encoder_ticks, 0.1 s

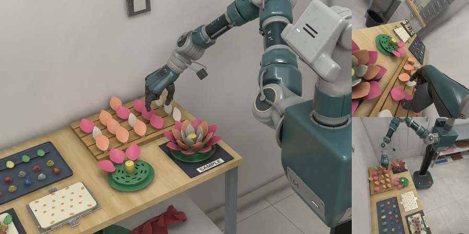R joints 42 132 -93 98 2 29 72, 189 -647 110, 7 -22 -97, 99 14 4, 34, tips 15 13 124, 15 80 125, 7 43 74, -10 40 66, -21 39 60. Torso joints 663. Base. Camera 659 681 1035, -30 -76 -57, -91 40 -5
2528,3551,991,3162,2073,2373,2867,34,15,13,124,15,80,125,7,43,74,-10,40,66,-21,39,60,663,0,0,2048

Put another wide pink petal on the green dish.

2519,3545,995,3147,2072,2382,2871,34,14,14,124,15,80,125,7,43,74,-10,40,66,-22,39,60,663,0,0,2048
